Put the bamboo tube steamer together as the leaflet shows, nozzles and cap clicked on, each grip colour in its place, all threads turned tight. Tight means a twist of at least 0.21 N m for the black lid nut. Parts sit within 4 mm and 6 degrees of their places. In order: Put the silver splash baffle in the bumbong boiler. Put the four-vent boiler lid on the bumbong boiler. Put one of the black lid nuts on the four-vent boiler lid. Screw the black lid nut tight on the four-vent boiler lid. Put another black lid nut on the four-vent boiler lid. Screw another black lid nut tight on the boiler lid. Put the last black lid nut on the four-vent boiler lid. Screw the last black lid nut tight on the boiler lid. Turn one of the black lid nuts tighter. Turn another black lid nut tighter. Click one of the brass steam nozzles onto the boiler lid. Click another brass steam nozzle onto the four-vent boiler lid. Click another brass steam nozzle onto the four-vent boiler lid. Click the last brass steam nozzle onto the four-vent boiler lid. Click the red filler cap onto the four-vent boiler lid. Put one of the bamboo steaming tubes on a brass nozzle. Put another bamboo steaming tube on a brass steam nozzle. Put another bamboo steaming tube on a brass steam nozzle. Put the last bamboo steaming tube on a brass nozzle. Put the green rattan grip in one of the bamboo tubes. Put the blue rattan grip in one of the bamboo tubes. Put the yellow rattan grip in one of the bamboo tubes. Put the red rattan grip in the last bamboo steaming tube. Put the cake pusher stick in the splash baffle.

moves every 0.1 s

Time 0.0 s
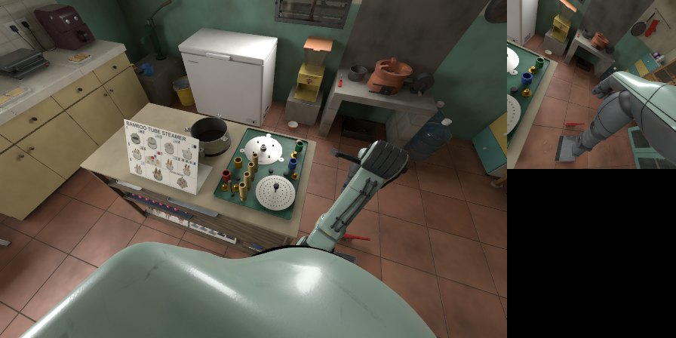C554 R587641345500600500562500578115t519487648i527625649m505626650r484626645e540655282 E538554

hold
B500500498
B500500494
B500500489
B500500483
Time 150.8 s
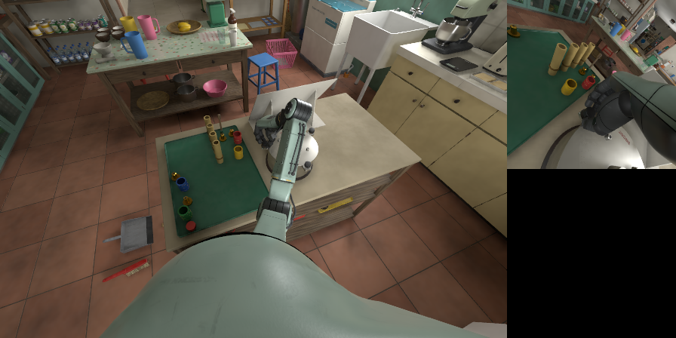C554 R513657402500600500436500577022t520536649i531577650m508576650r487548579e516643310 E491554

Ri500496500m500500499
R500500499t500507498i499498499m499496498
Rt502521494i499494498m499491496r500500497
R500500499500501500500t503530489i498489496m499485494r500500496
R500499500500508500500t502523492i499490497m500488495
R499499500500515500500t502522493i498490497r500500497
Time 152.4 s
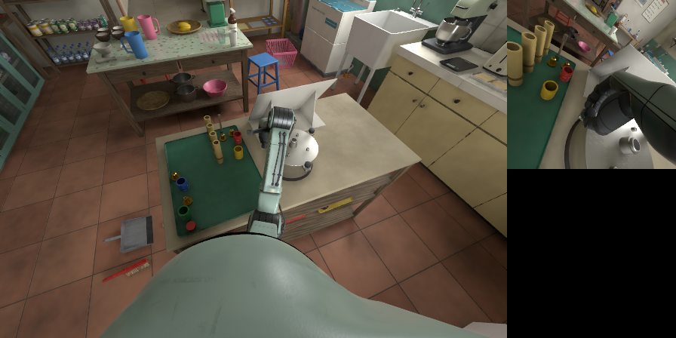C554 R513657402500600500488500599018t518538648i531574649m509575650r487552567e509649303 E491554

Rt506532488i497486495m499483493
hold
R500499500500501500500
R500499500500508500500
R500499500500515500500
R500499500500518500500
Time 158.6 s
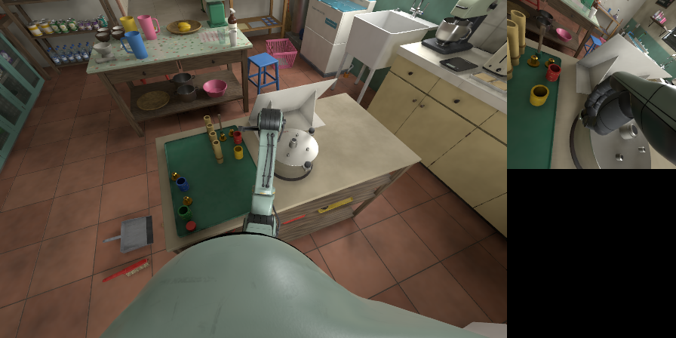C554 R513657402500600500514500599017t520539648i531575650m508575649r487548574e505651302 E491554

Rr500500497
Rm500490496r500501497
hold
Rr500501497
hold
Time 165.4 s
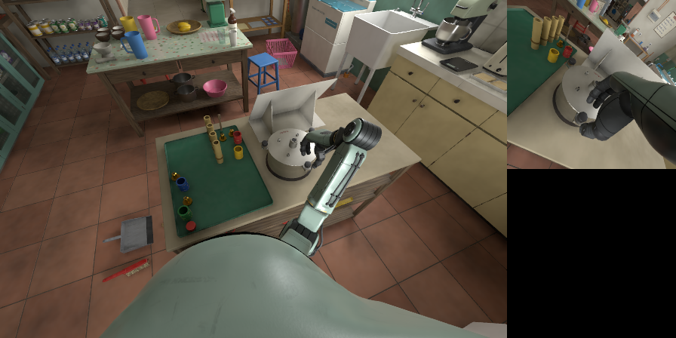C554 R556647371500600500468500595049t519522649i531590650m508590650r487548579e533648294 E491554

hold
R500506500t500506500i500497500m500496500
R501514501t500508500i500495500m500494500
R501518501
R500518500t500506500i500495500m500494500
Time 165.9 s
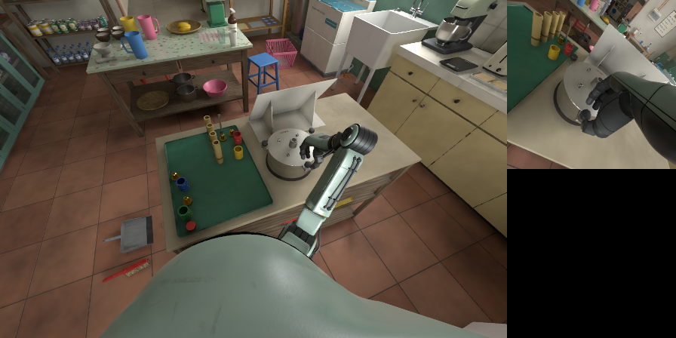C554 R556653371500600500468500595036t519530649i531585650m508584650r487548579e532650292 E491554

R500515500t500505500i500495500m500494500
R500510500t500505500i500495500m500494500
R500506500t500505500i500495500m500494500
Rt500505500i500495500m500494500
Rt500505499i500495500m500500499
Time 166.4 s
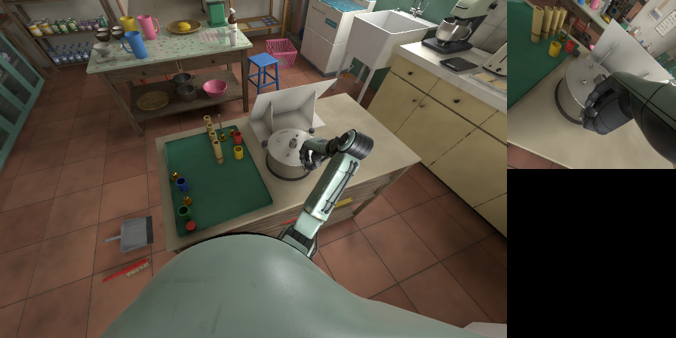C554 R556657372500600500468500595022t520537649i531578650m508577651r487548579e530652290 E491554

Rt500501499i500495500
Rt500506498i499498499m500495498
Rt501517495i498493498m499488497r500501498
Rt502524492i498489496m499485495r500500496
R500500499500502500500m499487495
R500500499500508500500r500500497
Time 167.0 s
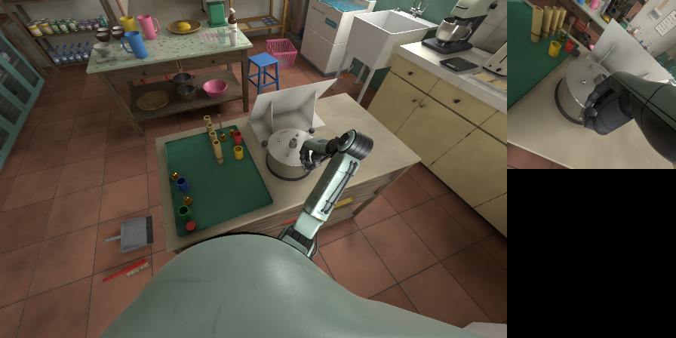C554 R556657371500600500469500595018t519539648i531576650m508576650r487548576e530652290 E491554

R500500499500515500500t503524492i498489497m500486495r500500497
R500500500500518500500t503527490i498488496m500485494r500500497
R500500500500519500500t504530489i498486495m499483493r500501497
R500500499500519499500t504529489i498487495m499484493r500501497
R500500499500519499500t504522493i498491497m499487495r500501497
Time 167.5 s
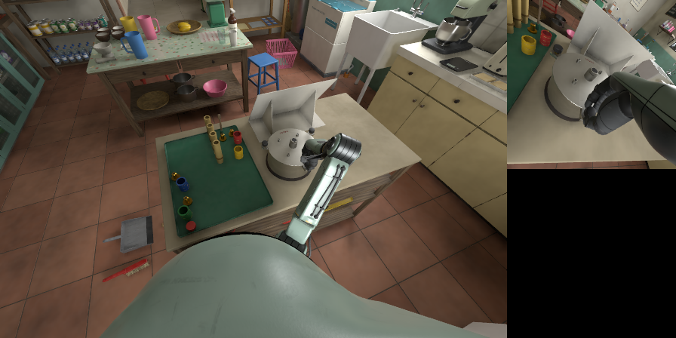C554 R556657371500600500501500600017t518540648i531575649m508576650r487549571e525655286 E491554

R500500500500519500500r500501497
R501500500500517500500t505525491i498489496m499485494
R501500500500510500500t506528489i498487496m499484493r500501498
Rt506531488i497486495m499482492r500502499
hold
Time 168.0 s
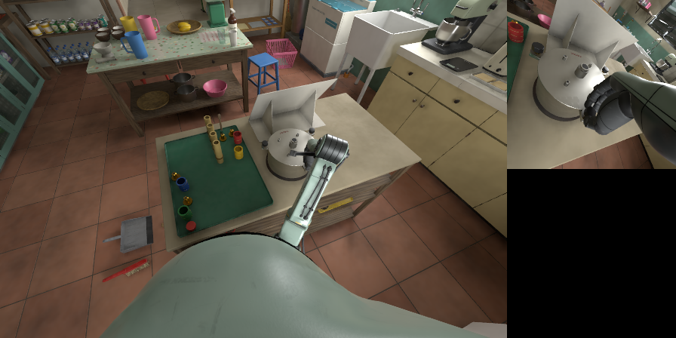C554 R556657371500600500524500597017t518540648i531575649m508576650r487552568e521657285 E491554

hold
R501500500500508499500t507531488i497486495
R501500500500516500500
R501500500500518500500
R501500500499518500500
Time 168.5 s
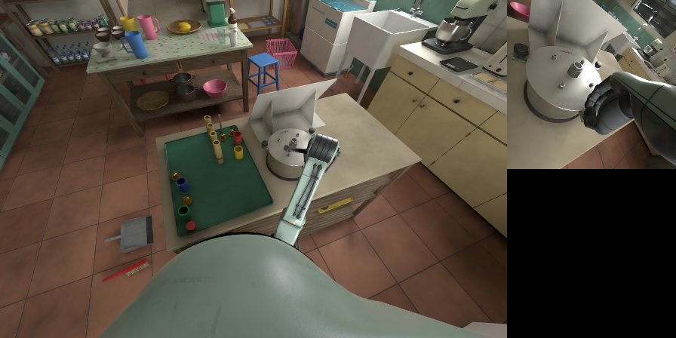C554 R556657372500600500544500590017t517540648i531575649m508576650r487552568e519658285 E491554

R501500499499519500500
R501500499500519499500
R502500499500518499500t509531488
R502500499500518500500
R502500499500519500500
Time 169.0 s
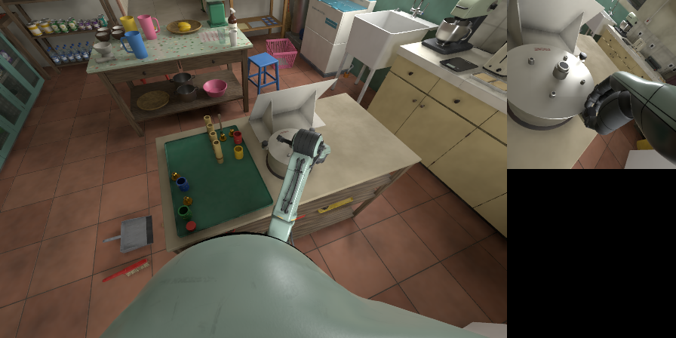C554 R556657372500600500572500570016t515540648i531574649m508576650r487552568e515658287 E491554

R502500499499519500500t511531487
R502500498499519500500
R502500498500519500500t513531487
R502500498500519500500
R502499498499518500500
